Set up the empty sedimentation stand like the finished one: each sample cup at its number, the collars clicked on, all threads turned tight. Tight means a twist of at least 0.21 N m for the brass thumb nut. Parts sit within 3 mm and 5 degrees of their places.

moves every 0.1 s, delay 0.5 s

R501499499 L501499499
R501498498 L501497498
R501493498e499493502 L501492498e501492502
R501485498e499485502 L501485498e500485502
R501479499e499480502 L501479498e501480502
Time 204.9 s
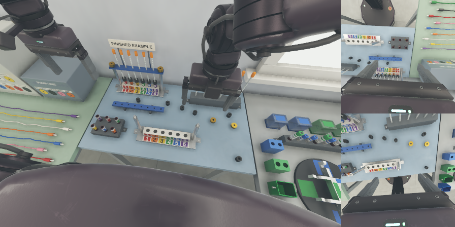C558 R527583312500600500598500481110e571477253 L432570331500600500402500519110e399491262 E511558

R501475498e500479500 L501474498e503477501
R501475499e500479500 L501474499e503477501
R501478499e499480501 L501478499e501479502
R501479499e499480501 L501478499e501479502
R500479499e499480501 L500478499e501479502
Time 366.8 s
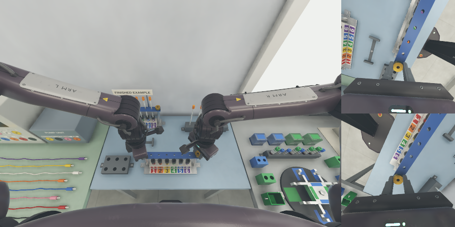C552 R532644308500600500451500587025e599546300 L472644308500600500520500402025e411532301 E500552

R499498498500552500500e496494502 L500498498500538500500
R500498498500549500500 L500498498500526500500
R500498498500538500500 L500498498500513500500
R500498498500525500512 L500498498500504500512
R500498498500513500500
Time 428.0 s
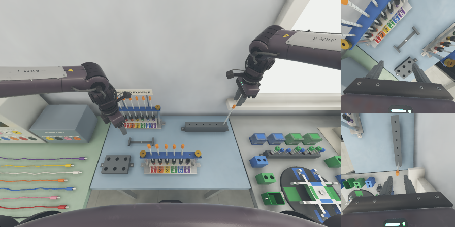C552 R581619363500600500500500600031e601526294 L442636338500600500566500425080e396533290 E500552

hold
hold
R499504498
R498509497
R498514496
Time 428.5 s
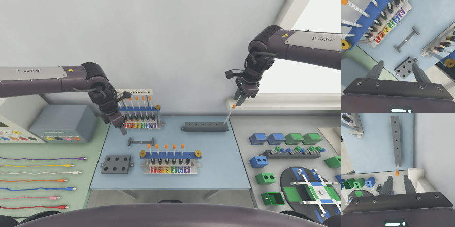C552 R581619363500600500500500600031e601526294 L442636338500600500566500425080e396533290 E500552

R499517497e501516505
R500514498
R501508499500500500479
R499503499
hold
hold
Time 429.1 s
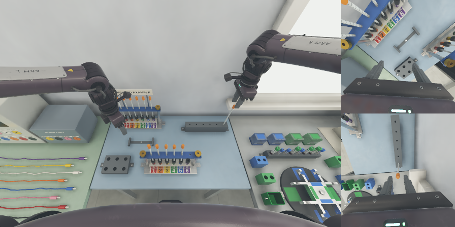C552 R580624362500600500499500600031e602530295 L442636338500600500566500425080e396533290 E500552

hold
hold
R501498498
R501494498
R500488498
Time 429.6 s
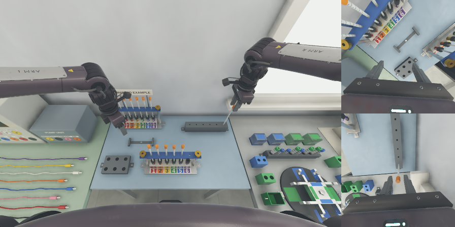C552 R580628362500600500499500600031e602531295 L442637338500600500566500425080e396533290 E500552

R499476498
R499465498
R498457497
R495454494
R487457487e494476493
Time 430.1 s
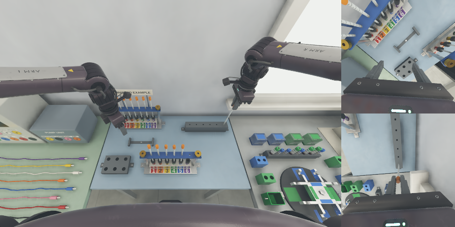C552 R580627362500600500500500600012e602531295 L442637338500600500566500425080e396533290 E500552

R478463480e495474490
R469468471e495474488
R462472465e495475487
R459475462e493476487
R457477461e490475487
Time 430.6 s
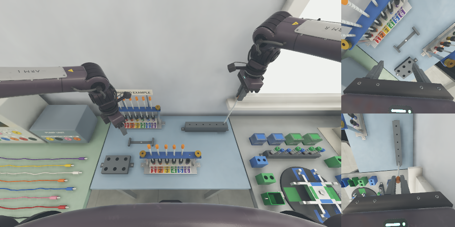C552 R578605361500600500500500600012e602520290 L442637338500600500566500425080e395533290 E500552

R457480459e490478488
R457482458e491484492
R456485458e489484492
R456489457e487484494
R458495457e487489499
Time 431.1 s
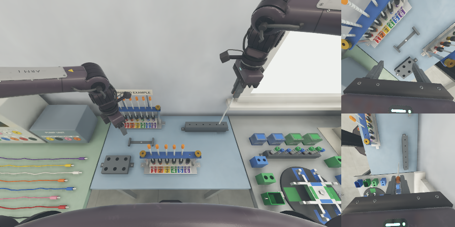C552 R559589344500600500500500600012e601506282 L442636338500600500566500425080e396533290 E500552

R461501460
R468507467
R476511476
R486510486
R495507493
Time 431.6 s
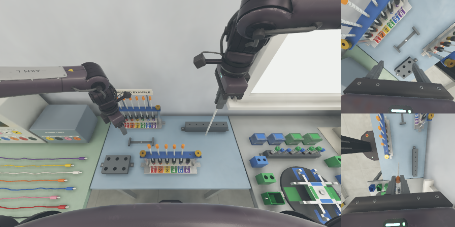C552 R536581321501600500500500600012e595497277 L442636338500600500566500425080e396533291 E500552

R499503497500500501500
hold
hold
hold
hold
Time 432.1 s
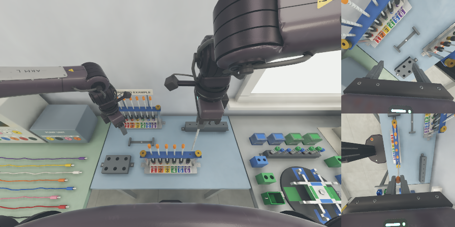C552 R523585309501600500500500600012e591497281 L442636338500600500566500425080e396533291 E500552

R501500499
R502500499
hold
hold
hold
hold
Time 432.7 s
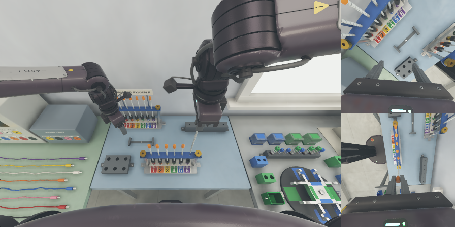C552 R523586308500600500500500600012e592498281 L442636338500600500566500425080e396533291 E500552

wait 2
R500504498
R500509497
R500512496
R500512497
R500509498
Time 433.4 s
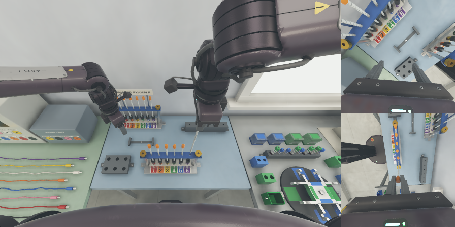C552 R523586308500600500500500600012e592498281 L442636338500600500566500425080e396533291 E500552

R500506498
R501503498
Re498498499
hold
hold
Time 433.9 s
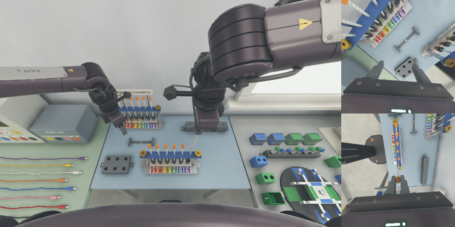C552 R523592307500600500500500600012e591499283 L442636338500600500566500425080e396533291 E500552

R500505499
R500513500
R500524501499500500500
R500533501499500499500
R500535501499500499500
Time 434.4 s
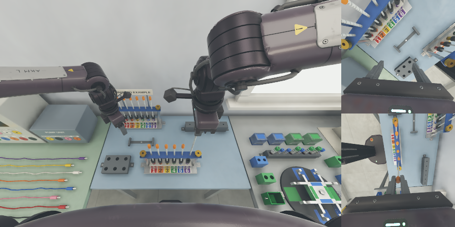C552 R523593307500600500500500600012e591499283 L442636338500600500566500425080e396533291 E500552

R500533500e490513516
R500532499
R501531498
R501528498
R501523499
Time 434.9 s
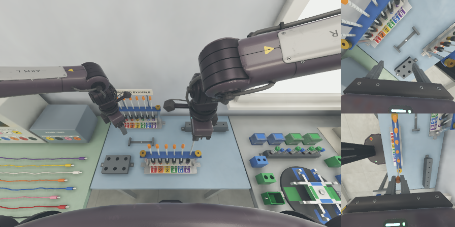C552 R522607308501600498500502600012e587505291 L442636338500600500566500425080e396533291 E500552

R501516499
R500508499500500500514
R501503499
hold
R501500498
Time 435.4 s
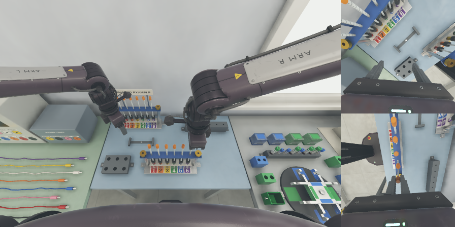C552 R522622308501600498500502600012e584512297 L442636338500600500566500425080e396533291 E500552

hold
hold
hold
R501495499
R501490499501500500540e501493496
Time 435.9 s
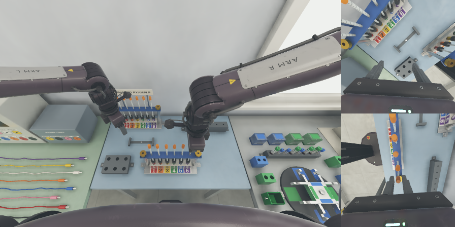C552 R522626308501600498500502600026e583515299 L442636338500600500566500425080e396533291 E500552

R503483498501500501540e505488491
R506476496501500501540e511487487
R516473492501500500540
R527474489501500500540
R539480484501500500540
R547486480500500500533
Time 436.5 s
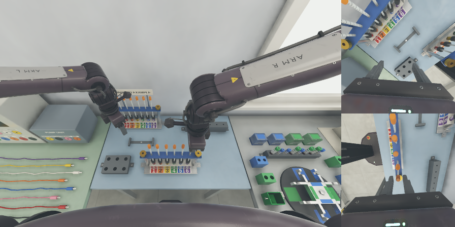C552 R523622308501600499500501600026e584512297 L442637338500600500566500425080e396533290 E500552

R545491479e548518466
R538495481e541524471
R525497487e530528484
R515498492e522532495
R508499496e511522500
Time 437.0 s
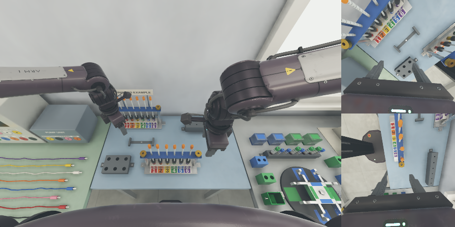C552 R539610302500600500500500600076e604508281 L442637338500600500566500425080e396533291 E500552

hold
R500500499500500500500
hold
hold
hold
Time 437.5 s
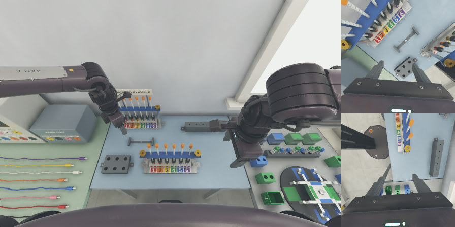C552 R551608296500600500500500600080e619523272 L442636339500600500566500425080e396533291 E500552

hold
R499499499
hold
hold
hold
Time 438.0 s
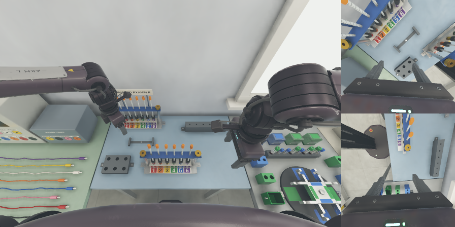C552 R552608296500600500500500600080e619523272 L442636338500600500566500425080e396533291 E500552

hold
hold
hold
hold
hold
hold
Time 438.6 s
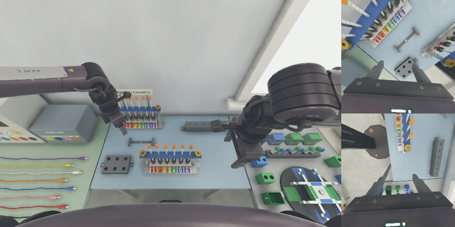C552 R552608296500600500500500600080e619523272 L442636338500600500566500425080e396533291 E500552

hold
hold
hold
hold
hold
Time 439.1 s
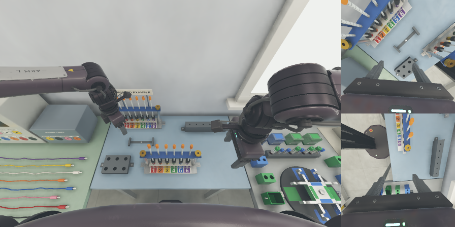C552 R552608296500600500500500600080e619523272 L442636338500600500566500425080e396533291 E500552

done
